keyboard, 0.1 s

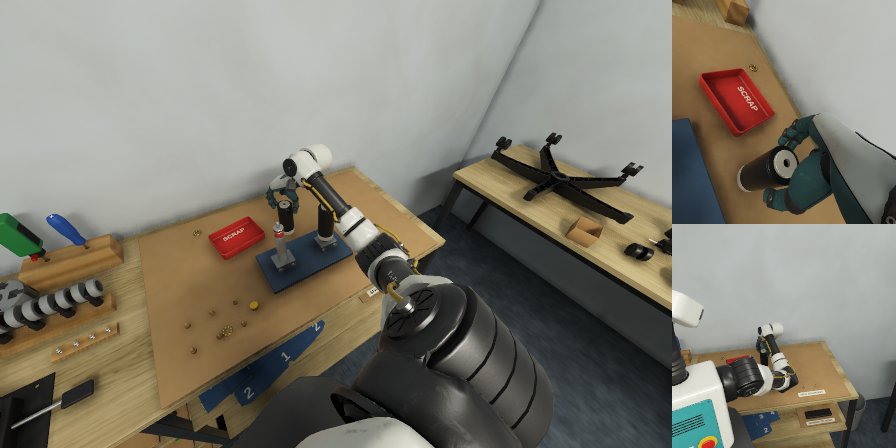R -137 528 590, 0 100 0, -93 0 36, 59, tips 15 9 124, 24 83 125, 7 83 125, -10 40 61, -22 40 55. Base. Head -51 42. Camera 648, 4 71 70, 100 -6 0

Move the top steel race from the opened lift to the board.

> r4 x2 little 1 -1 1
